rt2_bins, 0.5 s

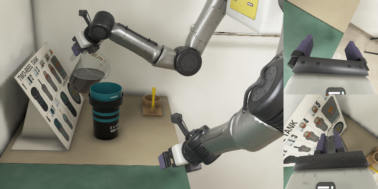R 598 -244 280, 52 -54 -66, -72 -70 0, 22. L 278 188 84, 20 -67 -71, -96 -28 0, 94. Base. Camera 475 973 637, -9 -91 -40, -100 8 4

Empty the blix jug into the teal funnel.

0 122 134 138 108 108 129 255 128 128 128 128 128 128 0 128 128 128
